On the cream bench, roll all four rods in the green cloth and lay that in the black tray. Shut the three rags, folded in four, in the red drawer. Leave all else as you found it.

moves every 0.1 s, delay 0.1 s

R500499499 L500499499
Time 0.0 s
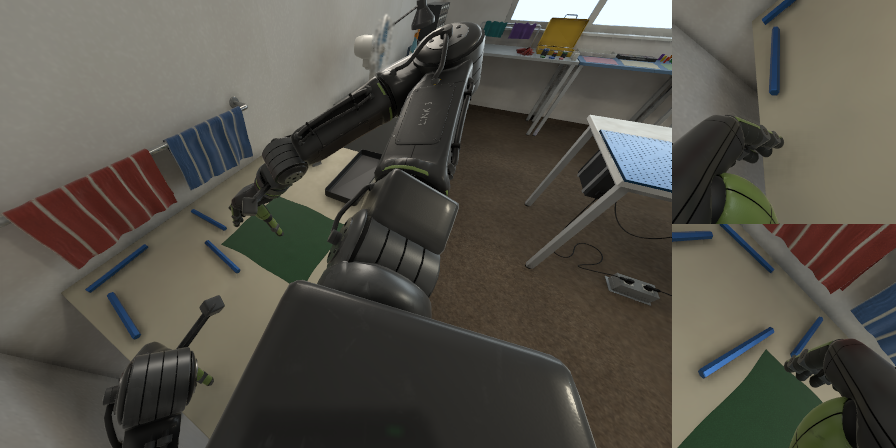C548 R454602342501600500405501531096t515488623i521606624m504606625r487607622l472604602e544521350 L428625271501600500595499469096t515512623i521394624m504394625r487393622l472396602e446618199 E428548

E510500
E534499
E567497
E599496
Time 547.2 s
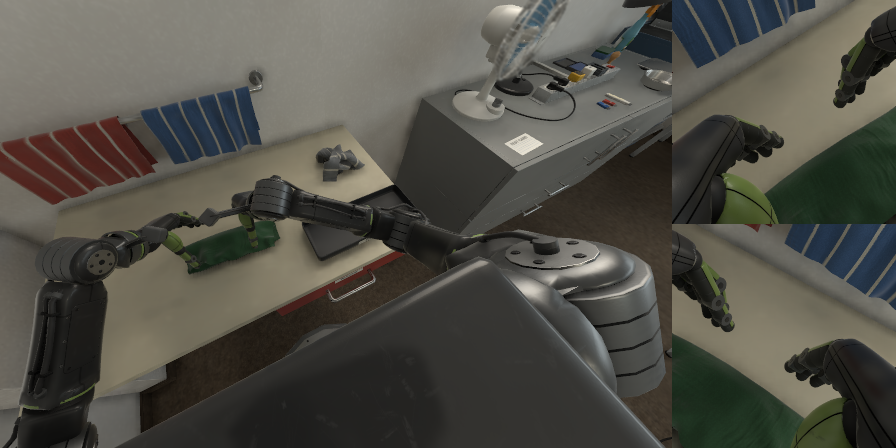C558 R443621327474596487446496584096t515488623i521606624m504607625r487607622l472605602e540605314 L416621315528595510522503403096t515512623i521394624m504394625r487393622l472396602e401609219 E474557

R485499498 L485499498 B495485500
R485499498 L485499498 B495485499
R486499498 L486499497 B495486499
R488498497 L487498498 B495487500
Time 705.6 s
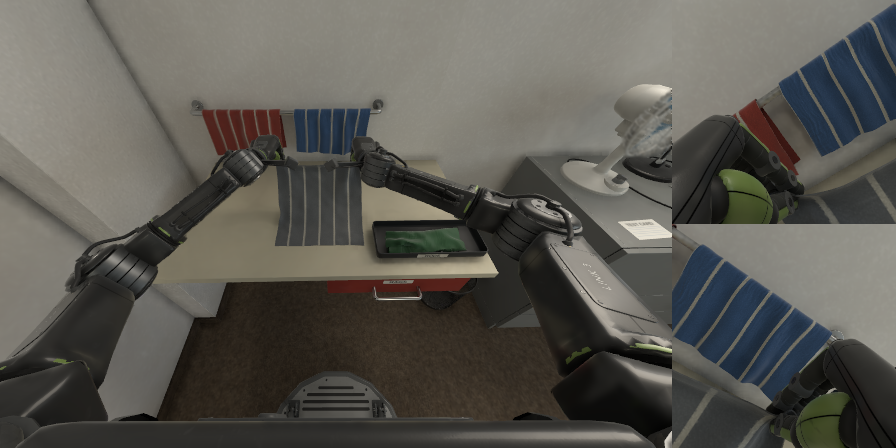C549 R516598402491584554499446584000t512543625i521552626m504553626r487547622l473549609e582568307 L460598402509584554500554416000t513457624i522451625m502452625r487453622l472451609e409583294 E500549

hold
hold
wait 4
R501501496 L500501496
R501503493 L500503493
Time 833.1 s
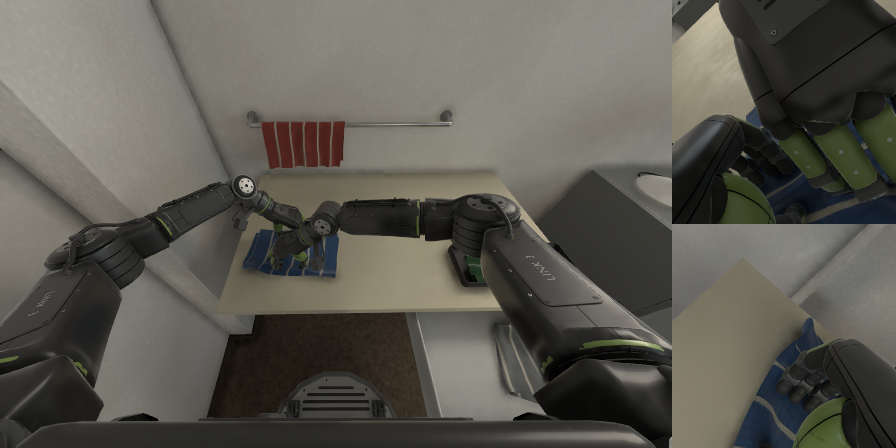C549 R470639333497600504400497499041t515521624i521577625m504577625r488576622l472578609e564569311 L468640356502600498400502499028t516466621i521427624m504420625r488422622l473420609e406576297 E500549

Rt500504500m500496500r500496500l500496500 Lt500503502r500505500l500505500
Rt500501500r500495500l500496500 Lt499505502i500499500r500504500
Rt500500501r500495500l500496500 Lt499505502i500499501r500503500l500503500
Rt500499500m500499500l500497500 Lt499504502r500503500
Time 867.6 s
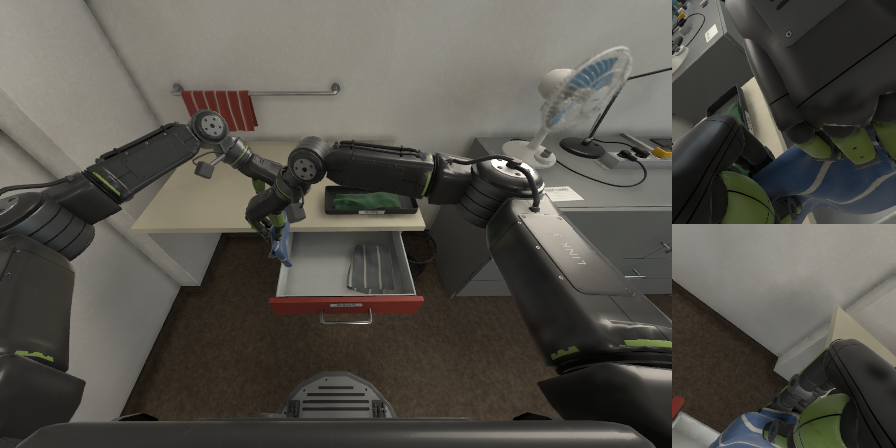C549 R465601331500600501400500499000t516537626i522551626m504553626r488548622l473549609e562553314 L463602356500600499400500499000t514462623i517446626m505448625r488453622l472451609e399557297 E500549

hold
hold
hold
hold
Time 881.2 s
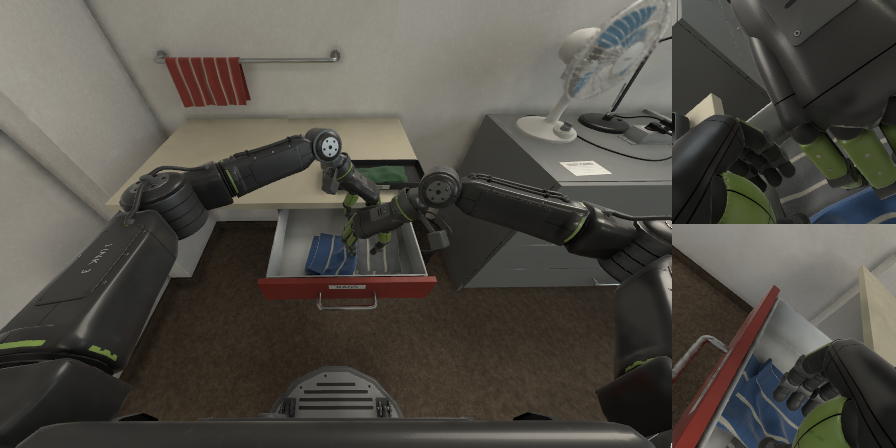C549 R519609326493600502400493500032t515523624i521570625m504570625r488571621l472572609e611562291 L518609352493600498400493500032t515477625i521430625m504430626r488430622l473427609e436559312 E500549

R499498500
hold
R499499499
hold
R499495499e500494500 L499495499e500494500
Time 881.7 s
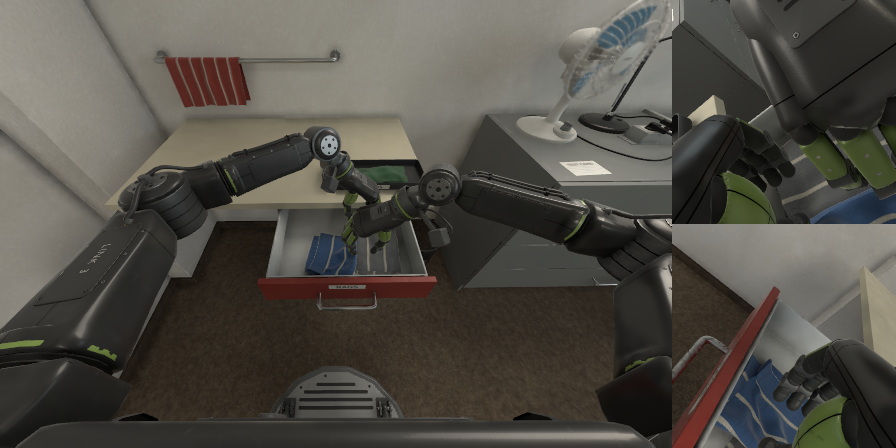C549 R518608326493600502400493499032t515523624i521570625m504570625r488571621l472572609e611561291 L518608352493600498400493500032t515477625i521430625m504430626r488430622l473427609e435559312 E500549

R499488499e500487500 L499488499e500487500
R499481500e500481500 L499480499e501481500
R499476499e500478500 L499476499e501478500
R499471499e500475500 L499471499e501475500
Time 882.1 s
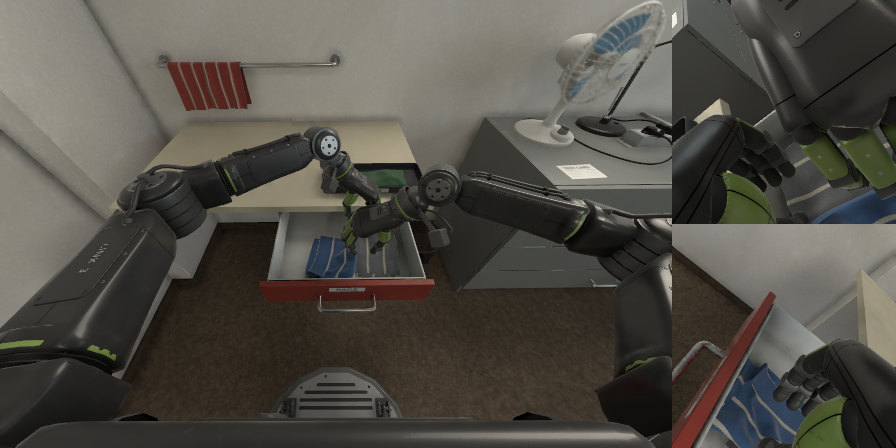C549 R518609326493600502400493499032t515523624i521570625m504570625r488571621l472572609e611561291 L518608352493600498400493500032t515477625i521430625m504430626r488430622l473427609e435559312 E500549

R499471499e500476500 L499472499e501476500
R500474499e500477500 L499475499e501477500
R500478499e500478500 L499477499e501478500
R499478499e500478500 L499477499e501478500
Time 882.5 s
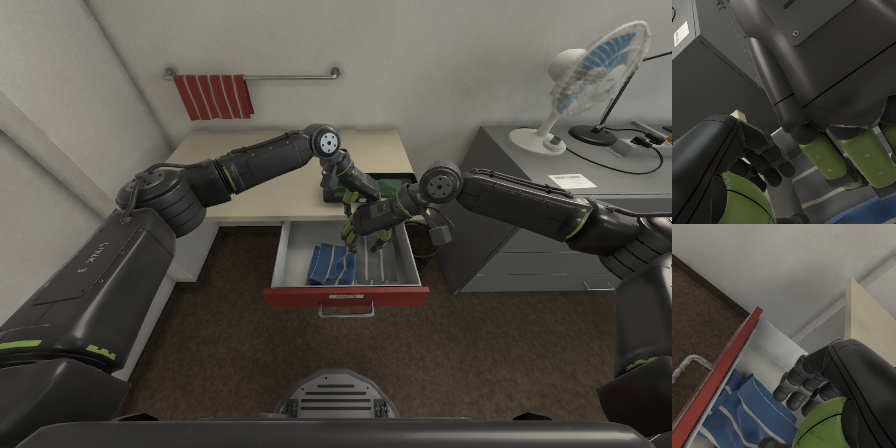C549 R518607326493600502400493499032t515523624i521570625m504570625r488571621l472572609e611560291 L517607352493600498400493500032t515477625i521430625m504430626r488430622l473427609e435558312 E500549

R499476499e499478501 L499476499e501478500
R499478499e499479501 L499478499e501479500
R499484499e499482500 L500484499e501483500
R499491499e499489500 L499492499e501490500
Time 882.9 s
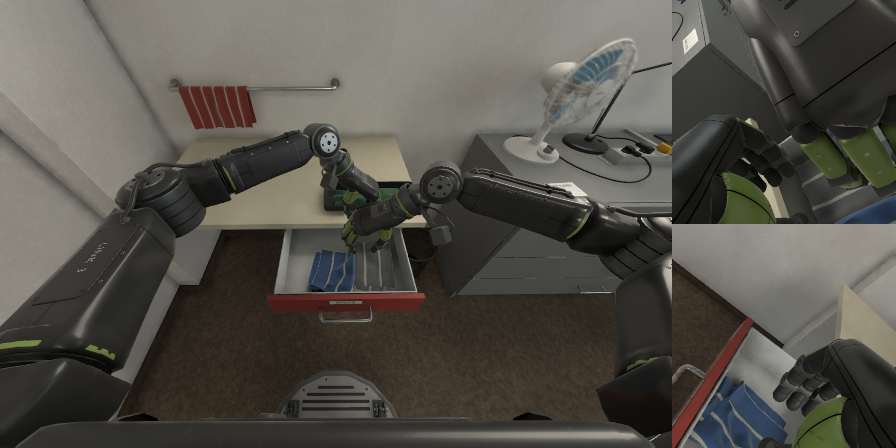C549 R519607326493600502400493499032t515523624i521570625m504570625r488571621l472572609e611560291 L517607352493600498400493500032t515477625i521430625m504430626r488430622l473427609e435558312 E500549

R499497499
hold
hold
hold
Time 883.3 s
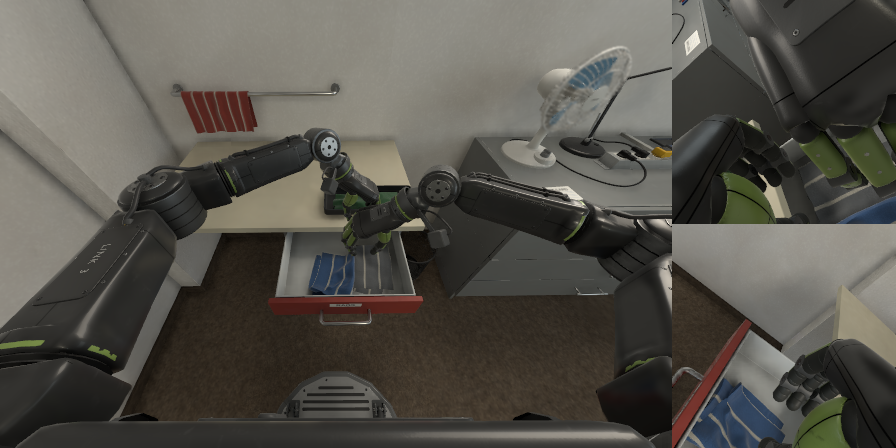C549 R519609326493600502400493499032t515523624i521570625m504570625r488571621l472572609e611561291 L517609351493600498400493500032t515477625i521430625m504430626r488430622l473427609e435559312 E500549

R500496501500503501500t500497500i500503500m500503500r500503500l500503500 L494495500501498498500t500501500i500498500m500498500r500498500l500499500
R502494503500506501500t500496500i500504500m500504500r500504500l500504500 L487493502501496497500t500504500i500496500m500496500r500496500l500496500
R503492505500508502500 L478491504501493495500
R504489507500511503500 L472489506501490493500
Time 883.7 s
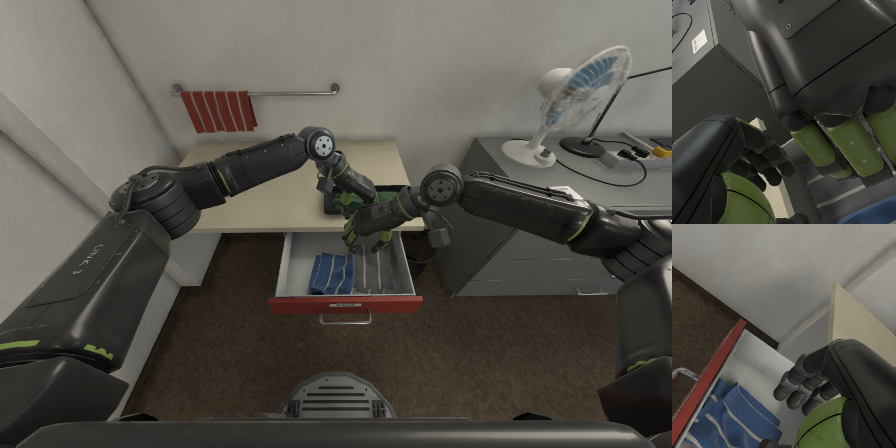C549 R519608327492600502400492504036t515521624i521572625m504573625r488573622l472575609e612561290 L515608352495600498400495497035t515478625i521428625m504428626r488428622l473426609e431559311 E500549

R504487510500513504500 L467486508502488492500
R505486512501515504500 L464484509503487492500
R505486512501516505500 L463485509503486492500e461498483
R505485512502516505500 L464485508503486491500e464499482
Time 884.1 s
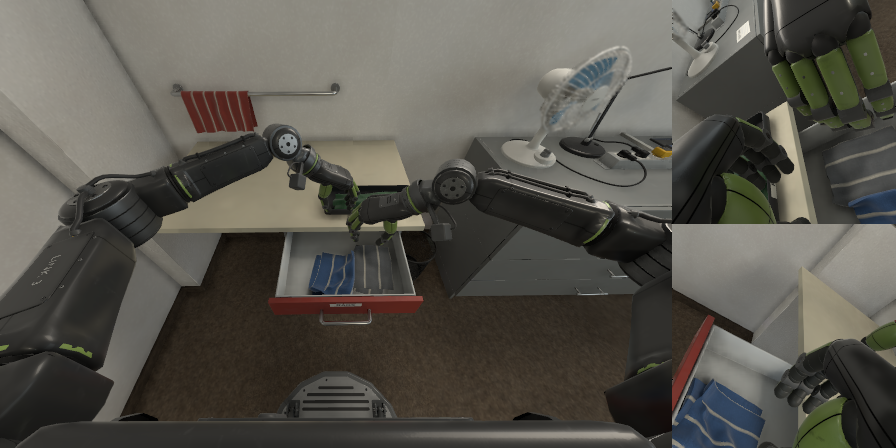C549 R521603331488599504403487523040t515519624i521574625m504574625r488575622l472576609e615559287 L502602356507600502402507479040t515480625i521426625m504426626r488426622l473423609e416560306 E500549

R503486513502515505500 L467485508503486491500e468501481
R502486514502515505500 L468485508504486492500e471500481
R501486514502515505500 L470486508504486492500e475500482
R500485514502515505500 L473486508504486492500e477498482
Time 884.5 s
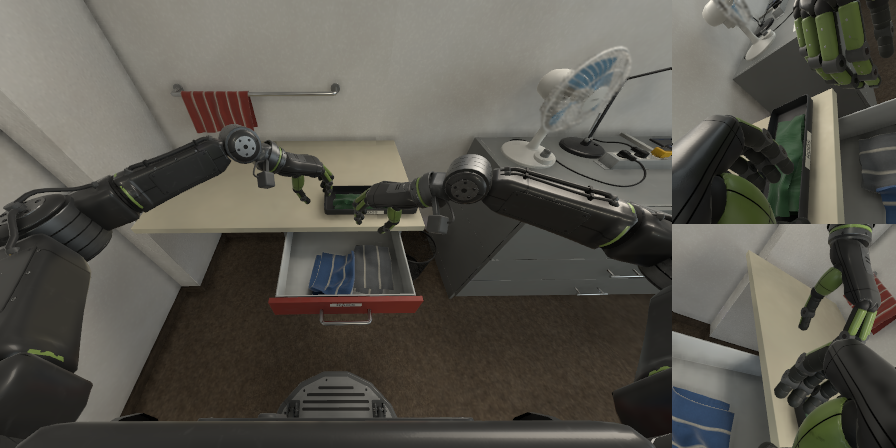C549 R523597338482598510413479544040t515519624i521574625m504574625r488575622l472576609e618557284 L488596361518598509411521460040t515480625i521426625m504426626r488426622l473423609e401559298 E500549

R499486514503515505500 L476486508504486492500e481498484
R498487514504515505500 L478487508504486493500
R497487515504515505500 L479487507505485493500
R497487516505515505500 L480487507505485493500
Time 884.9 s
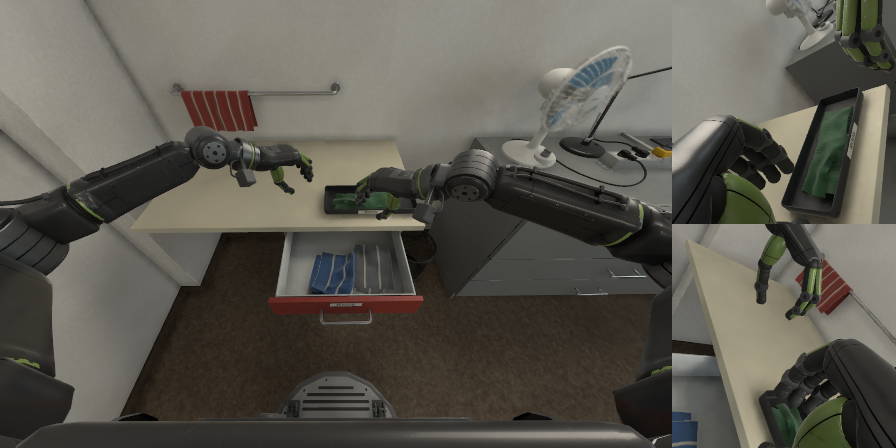C549 R522591345478596519427471562040t515519624i521574625m504574625r488575622l472576609e618557285 L477590365526594520425533443040t515480625i521426625m504426626r488426622l473423609e391558290 E500549

R496487515506515505500e493504507 L481488506505486494500
R496487515506515505500 L482488506506486495500
R496487516507514504500 L483488505507486495500
R496488516508514504500 L484488505507485495500
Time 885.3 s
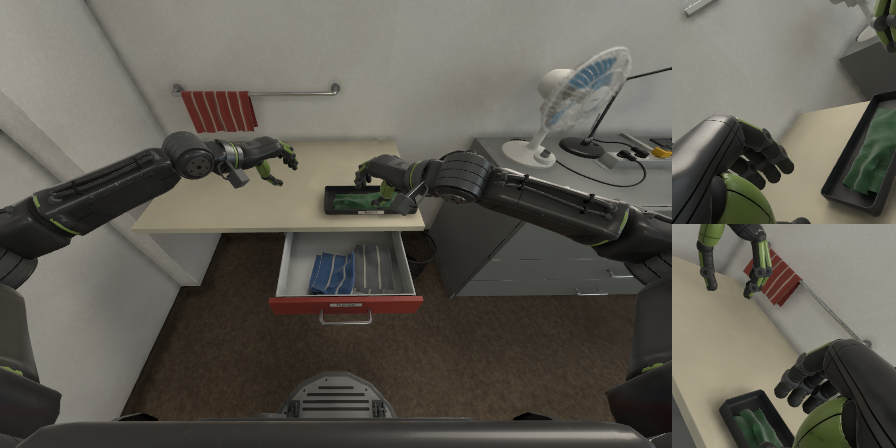C549 R521586353476592532445460573040t515519624i521574625m504574625r488575622l472576609e615559288 L469585369529589534442545432040t515480625i521426625m504426626r488426622l473423609e386558284 E500549

R495488516508514504500 L485488505507485496500
R495488516509514503500 L486489506508485496500
R495489517509514503500 L488490506508486497500
R494489517510514503500 L489490505508486497500
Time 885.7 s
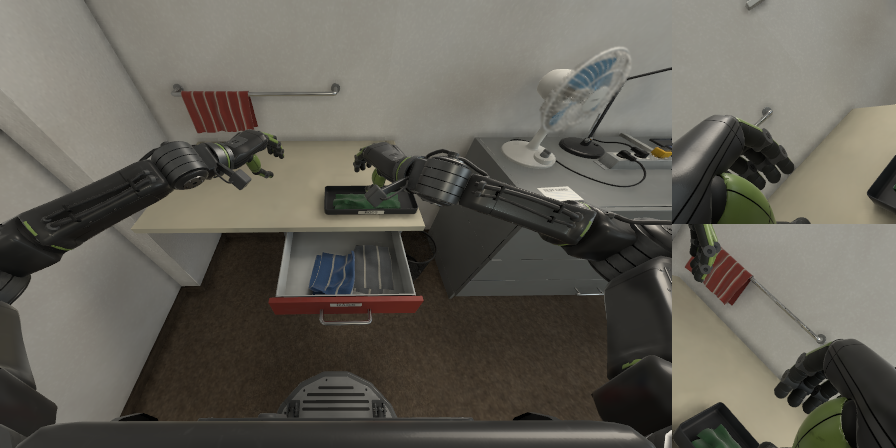C549 R519581361480586547464449578040t515519624i521574625m504574625r488575622l472576609e609564293 L462580373525583550462556426040t515480625i521426625m504426626r488426622l473423609e384563280 E500549

R493490516510513503500e477509515 L491489505509485497500
R493490516510513503500 L492490505509485498500
R493490517510513502500 L493490504508486498500
R492490517510513502500 L495490504508486498500
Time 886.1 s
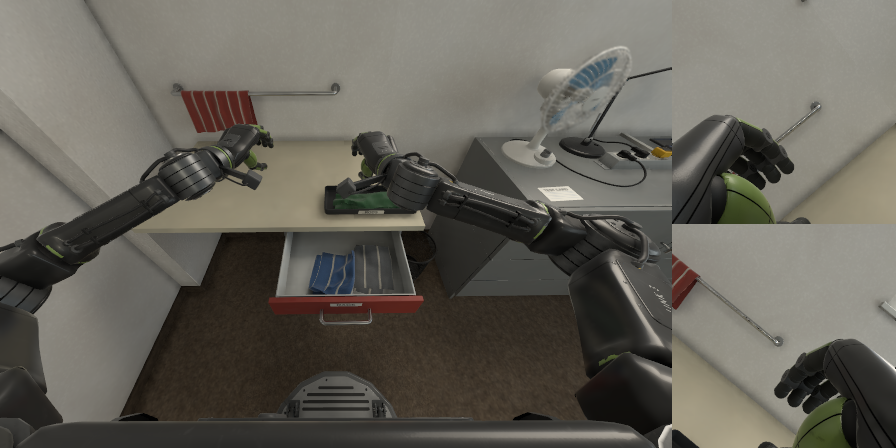C549 R516576369487577563482436575040t515519624i521574625m504574625r488575622l472576609e600568299 L457576376516575564481566428040t515480625i521426625m504426626r488426622l473423609e385570280 E500549

R491491515509511502500 L497492504508487499500e511512508
R492492512508509502500 L498493503507488499500e512510509
R495494509507507501500 L500494501505491500500e510509507
R497496506505505500500 L501496500504494500500e507506505
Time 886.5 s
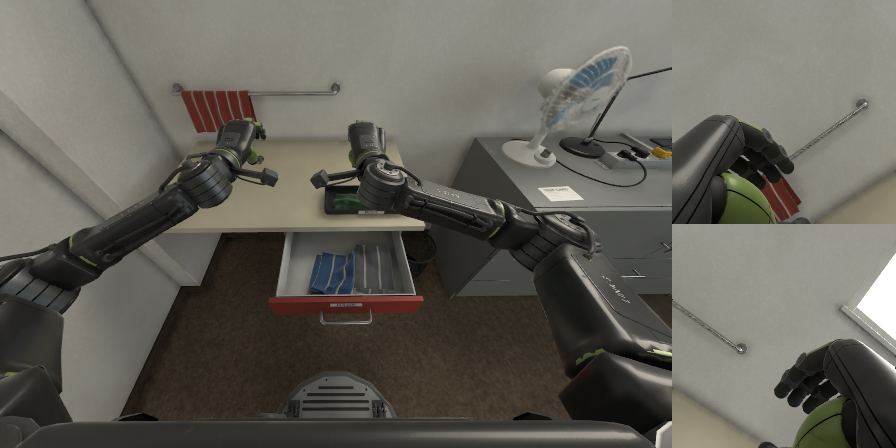C549 R513572377497568574496426567040t515519624i521574625m504574625r488575622l472576609e589572304 L455572378504567574497575433040t515480625i521426625m504426626r488426622l473423609e390576282 E500549

R499497502503503500500 L501497500
R500498500
hold
hold
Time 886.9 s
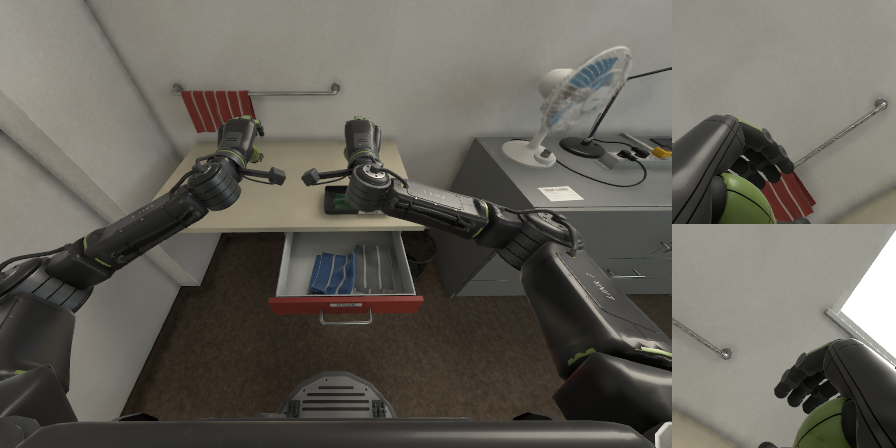C549 R512571379501564577500423564040t515519624i521574625m504574625r488575622l472576609e585573305 L454571379500564577500577436040t515480625i521426625m504426626r488426622l473423609e392577284 E500549

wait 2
R502499499 L502499499
R503499499
L502499499
hold
L501499499
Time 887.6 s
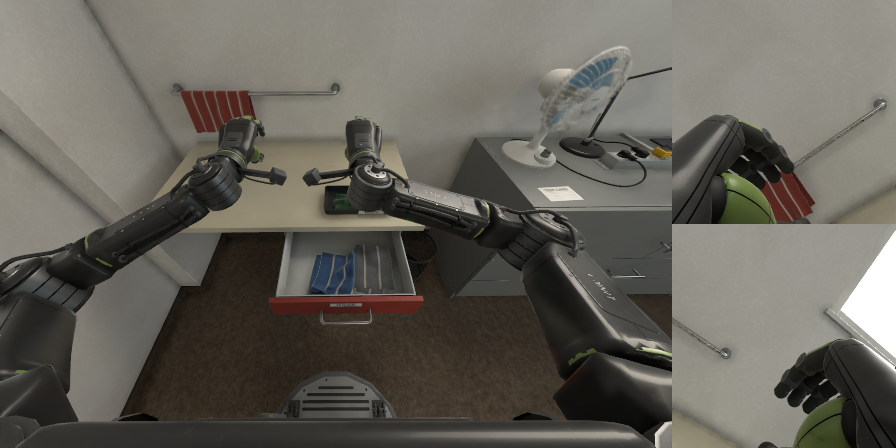C549 R512571379500564577500423564040t515519624i521574625m504574625r488575622l472576609e586573305 L455571379501564577500577436040t515480625i521426625m504426626r488426622l473423609e392577284 E500549

hold
B501502500
B502508500
B505517500
B508527500
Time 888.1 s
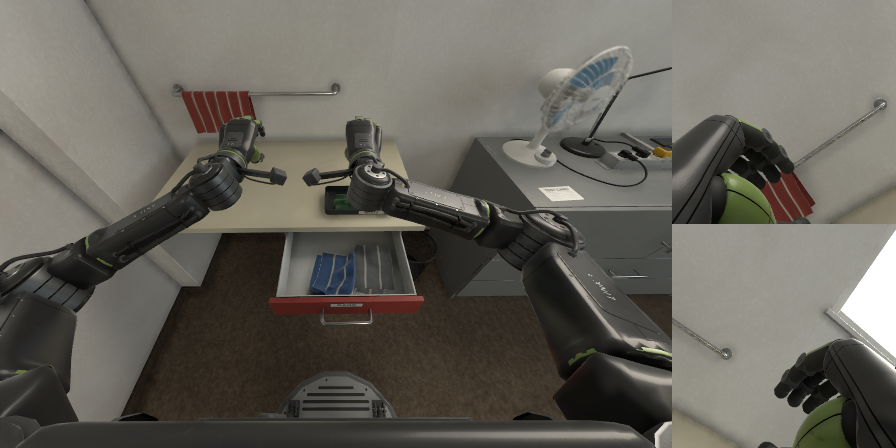C549 R512571379500564577500423564040t515519624i521574625m504574625r488575622l472576609e584573305 L455571379500564577500577436040t515480625i521426625m504426626r488426622l473423609e391577284 E500549

B511535500
B513542500
B515549500
B516554500
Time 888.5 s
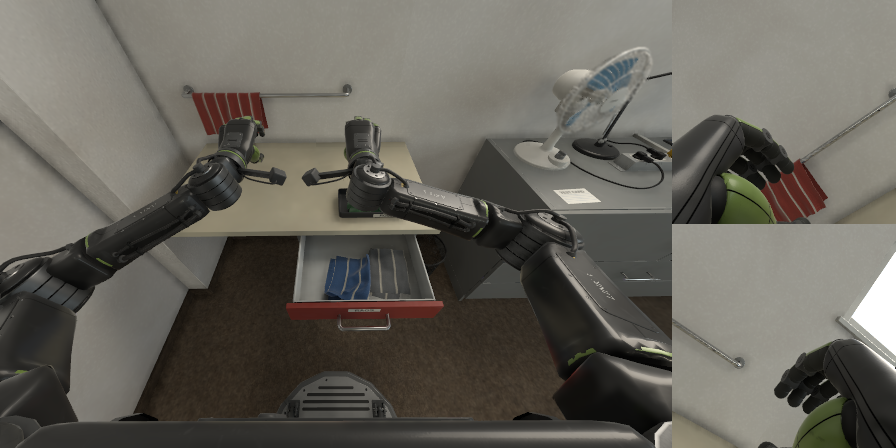C549 R512571379500564577500423564040t515519624i521574625m504574625r488575622l472576609e584573305 L454572379500564577500577436040t515480625i521426625m504426626r488426622l473423609e391577284 E500549

B517557500
B518560500
B519561500
B519561500
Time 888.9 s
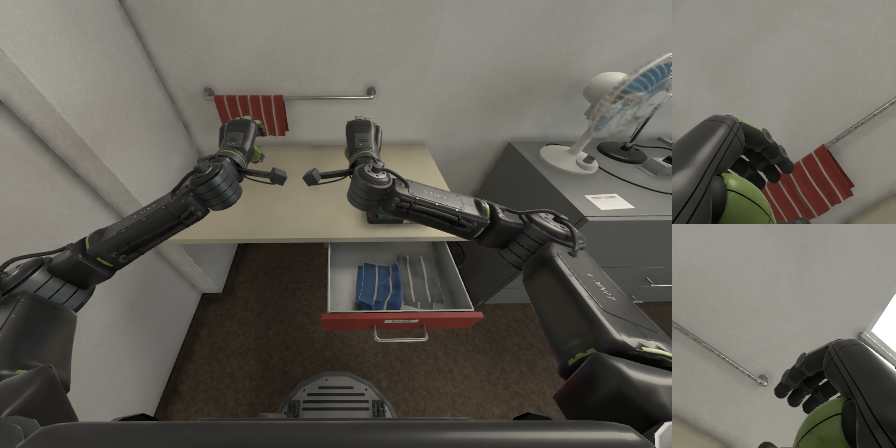C549 R512571379500564577500423564040t515519624i521574625m504574625r488575622l472576609e585573305 L455571379500564577500577436040t515480625i521426625m504426626r488426622l473423609e392577284 E500549

B518560500
B517557500
B516553501
B514548501
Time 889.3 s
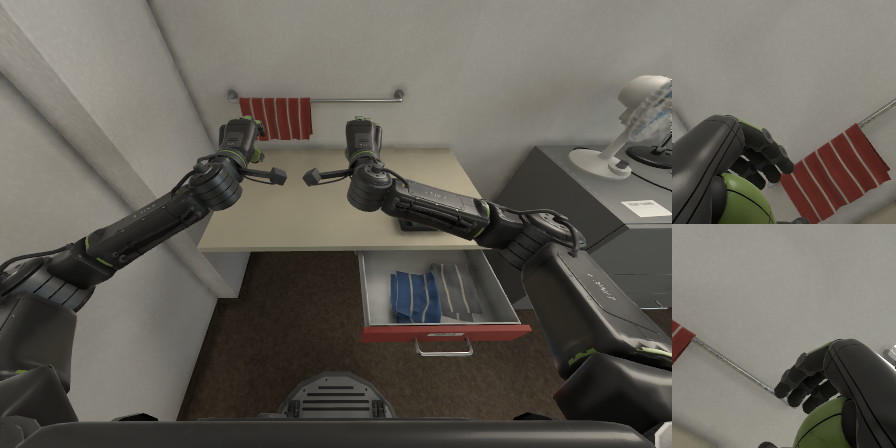C549 R512571379501564577500423564040t515519624i521574625m504574625r488575622l472576609e586573304 L455572379501564577500577436040t515480625i521426625m504426626r488426622l473423609e393577284 E500549

B512541500
B510534500
B508525500
B506517500
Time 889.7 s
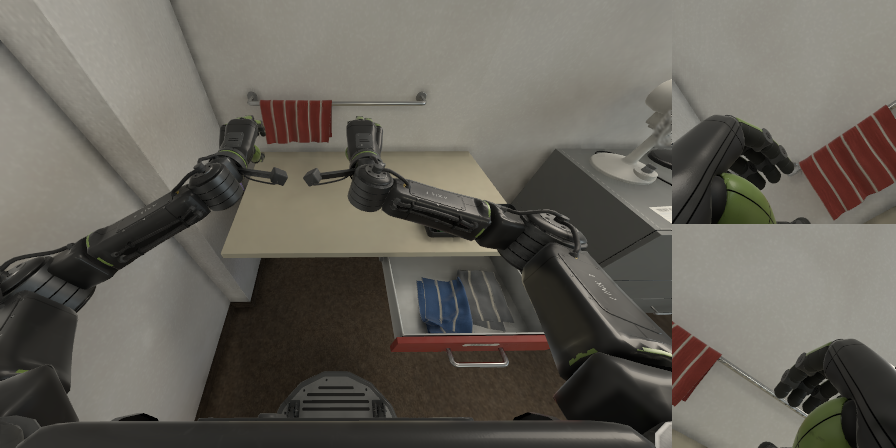C549 R513571379501564577500423564040t515519624i521574625m504574625r488575622l472576609e587573304 L456572379501564577500577436040t515480625i521426625m504426626r488426622l473423609e393577284 E500549

B503508500
B504503500
B511502500
B521504500
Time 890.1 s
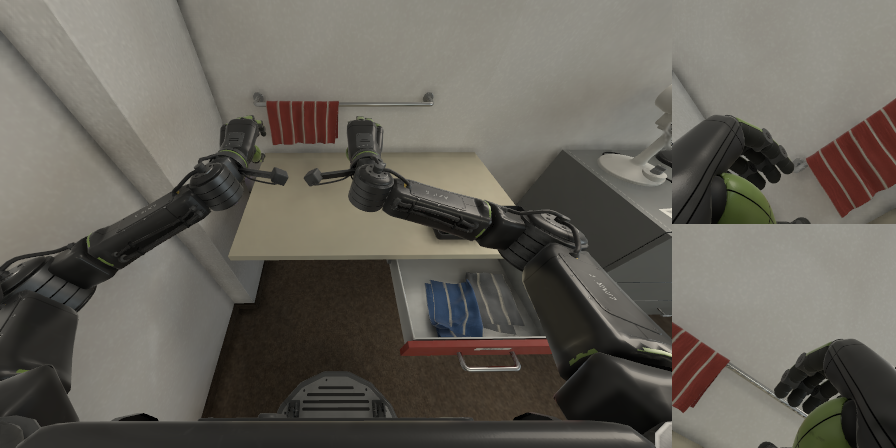C549 R513571379501564577500423564040t515519624i521574625m504574625r488575622l472576609e587573305 L456571379501564577500577436040t515480625i521426625m504426626r488426622l473423609e393577284 E500549

R498502503499500500500 B532506500
B541508501
R499501503 B547510501
B550511501
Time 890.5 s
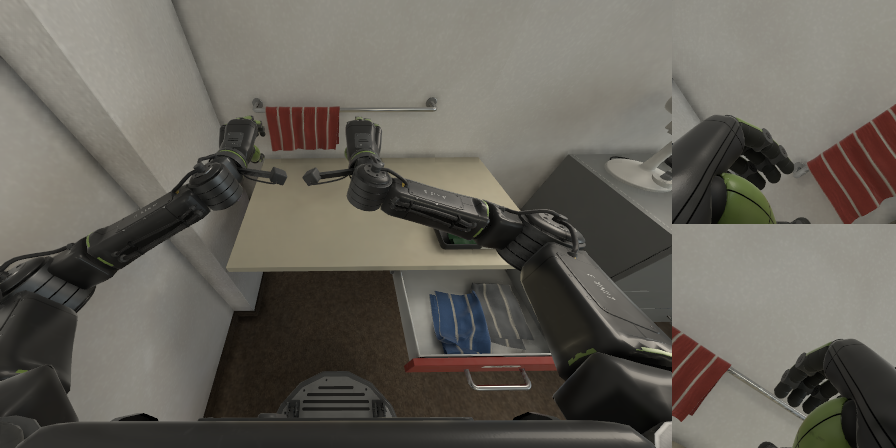C549 R512571380500564577500423564040t515519624i521574625m504574625r488575622l472576609e585573306 L455571380500564577500577436040t515480625i521426625m504426626r488426622l473423609e392577285 E500549

B552510500
B552510501
B549510501
B545509501
